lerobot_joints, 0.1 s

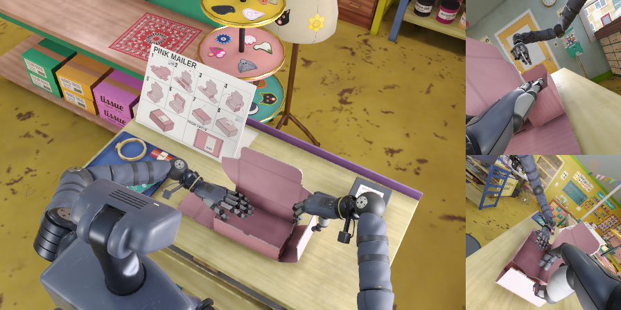R joints 64 45 -56 83 113 -80 -63, 538 -171 1013, -1 19 -98, -8 98 19, 34, tips 15 22 124, 24 71 126, 6 71 125, -10 41 64, -22 39 58. L joints 46 42 -67 81 134 -51 -80, 495 81 861, -10 -54 -84, -17 84 -52, 29, tips 56 -104 75, 27 -143 97, 4 -153 102, -18 -145 98, -40 -124 83. Torso joints 722. Base. Camera -199 -405 2190, 54 35 -76, 56 -83 1
{"right_j1.pos": 63.9, "right_j2.pos": 45.3, "right_j3.pos": -55.7, "right_j4.pos": 83.5, "right_j5.pos": 112.6, "right_j6.pos": -79.7, "right_j7.pos": -63.5, "right_grip.pos": 35, "right_thumb_x.pos": 14.7, "right_thumb_y.pos": 22.4, "right_thumb_z.pos": 124.4, "right_index_x.pos": 23.7, "right_index_y.pos": 71.4, "right_index_z.pos": 125.5, "right_middle_x.pos": 6.2, "right_middle_y.pos": 71.1, "right_middle_z.pos": 125.2, "right_ring_x.pos": -10.3, "right_ring_y.pos": 40.8, "right_ring_z.pos": 63.5, "right_little_x.pos": -21.5, "right_little_y.pos": 39.4, "right_little_z.pos": 57.8, "left_j1.pos": 45.9, "left_j2.pos": 42.5, "left_j3.pos": -67.4, "left_j4.pos": 80.9, "left_j5.pos": 134.2, "left_j6.pos": -50.6, "left_j7.pos": -79.9, "left_grip.pos": 31, "left_thumb_x.pos": 55.7, "left_thumb_y.pos": -103.8, "left_thumb_z.pos": 74.6, "left_index_x.pos": 27.0, "left_index_y.pos": -143.3, "left_index_z.pos": 96.9, "left_middle_x.pos": 4.1, "left_middle_y.pos": -153.4, "left_middle_z.pos": 101.8, "left_ring_x.pos": -17.9, "left_ring_y.pos": -144.8, "left_ring_z.pos": 97.6, "left_little_x.pos": -39.7, "left_little_y.pos": -123.7, "left_little_z.pos": 83.0, "t1.pos": 721.9, "forward.pos": 0.0, "left.pos": 0.0, "turn_left.pos": 0.0}

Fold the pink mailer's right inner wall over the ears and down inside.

{"right_j1.pos": 58.9, "right_j2.pos": 47.5, "right_j3.pos": -50.6, "right_j4.pos": 76.3, "right_j5.pos": 120.9, "right_j6.pos": -83.1, "right_j7.pos": -74.5, "right_grip.pos": 35, "right_thumb_x.pos": 14.5, "right_thumb_y.pos": 22.4, "right_thumb_z.pos": 124.5, "right_index_x.pos": 23.7, "right_index_y.pos": 71.5, "right_index_z.pos": 125.5, "right_middle_x.pos": 6.7, "right_middle_y.pos": 71.1, "right_middle_z.pos": 125.2, "right_ring_x.pos": -10.3, "right_ring_y.pos": 40.8, "right_ring_z.pos": 65.3, "right_little_x.pos": -21.6, "right_little_y.pos": 39.4, "right_little_z.pos": 59.6, "left_j1.pos": 45.5, "left_j2.pos": 41.3, "left_j3.pos": -67.8, "left_j4.pos": 77.8, "left_j5.pos": 134.7, "left_j6.pos": -52.1, "left_j7.pos": -80.0, "left_grip.pos": 31, "left_thumb_x.pos": 55.0, "left_thumb_y.pos": -102.8, "left_thumb_z.pos": 76.5, "left_index_x.pos": 27.1, "left_index_y.pos": -143.3, "left_index_z.pos": 96.9, "left_middle_x.pos": 4.1, "left_middle_y.pos": -153.5, "left_middle_z.pos": 101.6, "left_ring_x.pos": -18.1, "left_ring_y.pos": -144.4, "left_ring_z.pos": 97.8, "left_little_x.pos": -41.1, "left_little_y.pos": -120.4, "left_little_z.pos": 87.1, "t1.pos": 721.1, "forward.pos": 0.1, "left.pos": 0.0, "turn_left.pos": 0.0}
